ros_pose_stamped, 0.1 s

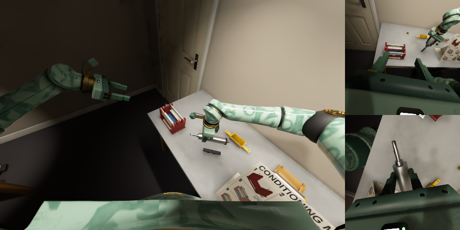R 411 -171 183, -1 0 -100, 98 -22 -1, 34. L 511 213 401, 32 -76 -56, -92 -39 0, 70. Base. Head 0 50. Camera 102 0 733, 64 0 -77, 0 -100 0
right_pose: {position: {x: 0.4107, y: -0.1712, z: 0.1830}, orientation: {x: -0.780, y: -0.626, z: 0.004, w: 0.002}}
right_gripper: {position: 0.0344}
left_pose: {position: {x: 0.5107, y: 0.2128, z: 0.4006}, orientation: {x: 0.735, y: -0.489, z: 0.391, w: 0.258}}
left_gripper: {position: 0.0699}
base: {forward: 0.0000, left: 0.0000, turn_left: 0.000}
head: {pan: 0.001, tilt: 0.872}

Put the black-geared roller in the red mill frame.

right_pose: {position: {x: 0.4101, y: -0.1131, z: 0.1976}, orientation: {x: -0.749, y: -0.663, z: 0.004, w: 0.002}}
right_gripper: {position: 0.0238}
left_pose: {position: {x: 0.5102, y: 0.2129, z: 0.4008}, orientation: {x: 0.735, y: -0.489, z: 0.392, w: 0.258}}
head: {pan: 0.001, tilt: 0.871}
